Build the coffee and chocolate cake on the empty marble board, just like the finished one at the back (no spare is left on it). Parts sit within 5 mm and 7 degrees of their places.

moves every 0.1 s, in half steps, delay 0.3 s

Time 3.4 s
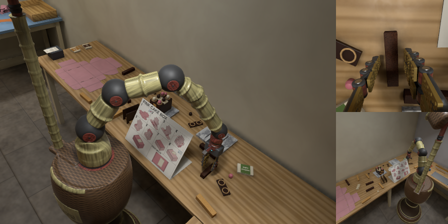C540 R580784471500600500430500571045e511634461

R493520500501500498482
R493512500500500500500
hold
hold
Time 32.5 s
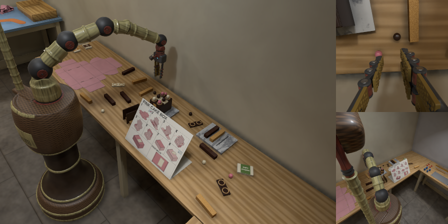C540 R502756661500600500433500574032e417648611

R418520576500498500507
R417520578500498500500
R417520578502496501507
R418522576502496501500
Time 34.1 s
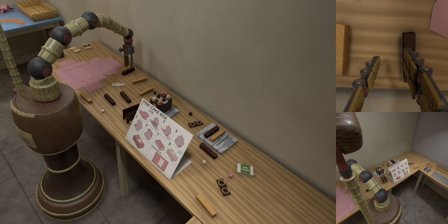C540 R438777724500600500427500568044e387655646

R493500503
hold
hold
hold
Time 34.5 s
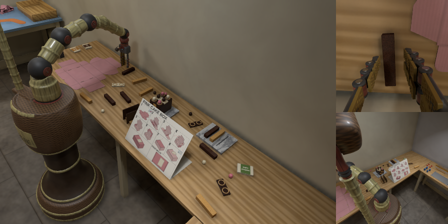C540 R431780731500600499426501567044e383660652

hold
R502498497
R503498495
hold
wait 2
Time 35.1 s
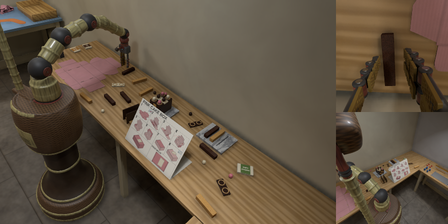C540 R431780732500600500426500567044e383660652

R514510504
R526528512
R527548513
R521554511
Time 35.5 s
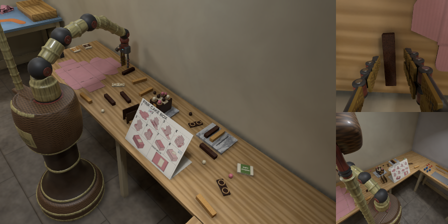C540 R431780731500600500426500567044e383660651

R511546505503500499500
R503532499
R499512497
hold
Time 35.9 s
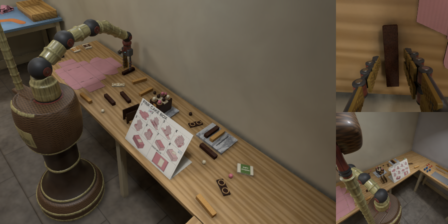C540 R436789734500600499426500567044e386672654

hold
R500498496500500500484
hold
hold
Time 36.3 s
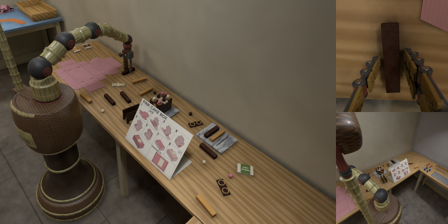C540 R436794735500600500426500567044e387675655

hold
hold
hold
R499496497
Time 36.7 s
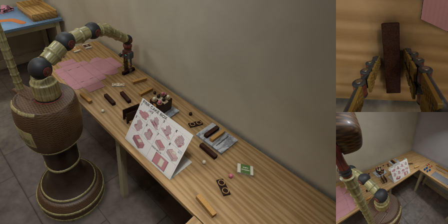C540 R437794735500600500426500567044e387675655

hold
hold
hold
R499472497
